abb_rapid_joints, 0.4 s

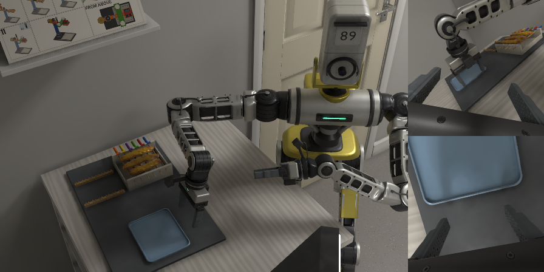R joints 83 85 -79 109 -103 92 80, 395 -461 56, 13 -21 -97, -84 -55 1, 90. L joints 54 4 -69 112 -138 35 -24, 316 -245 166, 10 -99 -12, -77 -1 -64, 110. Torso joints 307. Base. Camera 1477 -255 1258, -77 -10 -63, -10 99 -4
T_ROB_R: MoveAbsJ [83.3,84.7,-79.4,108.9,-103.3,91.9,80.1], vmax, fine, tool0;
T_ROB_R: g_MoveTo 89.6;
T_ROB_L: MoveAbsJ [53.7,3.6,-69.3,111.8,-138.0,34.8,-24.5], vmax, fine, tool0;
T_ROB_L: g_MoveTo 110.0;
Set_torso [306.8];
Set_base [0.0,0.0,0.0];

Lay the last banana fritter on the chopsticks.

T_ROB_R: MoveAbsJ [82.3,84.8,-79.9,108.0,-103.9,90.2,79.4], vmax, fine, tool0;
T_ROB_L: MoveAbsJ [53.8,3.6,-69.3,111.7,-138.0,34.7,-24.5], vmax, fine, tool0;
Set_base [-0.1,-0.1,0.0];
